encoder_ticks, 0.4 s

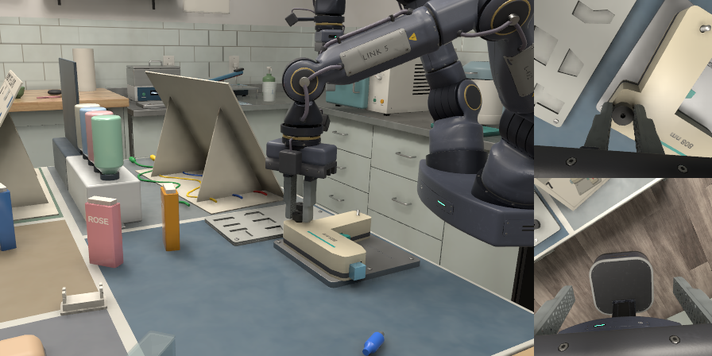R joints -29 27 6 80 -19 85 38, 444 -42 1102, 0 0 -100, 0 -100 0, 110. L joints 23 40 18 75 -34 67 -122, 547 346 914, -1 0 -100, -80 59 0, 23. Torso joints 494. Base. Camera 652 1169 1195, -6 -96 -26, -100 5 2
1723,2360,2117,2954,1828,3016,2480,110,2308,2501,2251,2902,1663,2813,660,23,494,0,0,2048

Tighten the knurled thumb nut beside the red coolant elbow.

1723,2361,2117,2953,1828,3016,2480,110,2329,2505,2288,2903,1634,2819,466,38,494,0,0,2048
